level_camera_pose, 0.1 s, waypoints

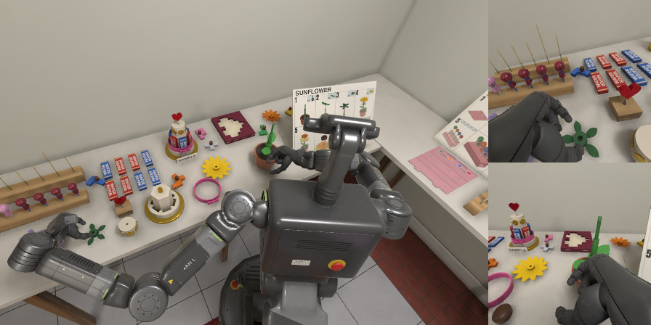R 167 758 626, -59 80 -8, -24 -7 97, 24, tips 15 20 124, 15 74 125, 7 43 74, -10 40 66, -22 39 59. L -449 832 380, 33 91 27, 64 0 -77, 24, tips 15 -20 124, 15 -74 125, 6 -44 75, -10 -40 67, -21 -39 60. Base. Camera 886, 7 76 64, 100 -8 0
R542689407441580492476493597024t500500500i500500500m500500500r500500500l500500500 L388708345533591527564500423024t500500500i500500500m500500500r500500500l500500500 B500500500

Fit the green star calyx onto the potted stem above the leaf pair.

R545689412434575502499496600023t499501500i500499500m500500499r500500499 L388708345533591527564500423023i501500500
